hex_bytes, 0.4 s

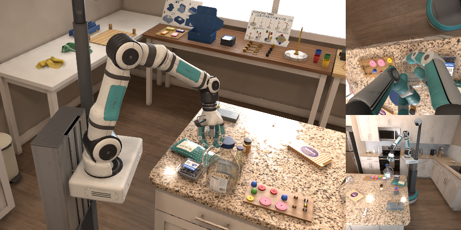R 200 900 1238, 12 95 -30, 1 30 95, 39, tips 0 28 100, 21 -7 147, 18 24 147, -14 20 147, -21 -7 147. Base. Camera 1204, 2 52 85, 100 -4 0

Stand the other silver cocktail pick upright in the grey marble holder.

7FA806802800800800C09800800800800800800800800800800800800800800800C916957F5
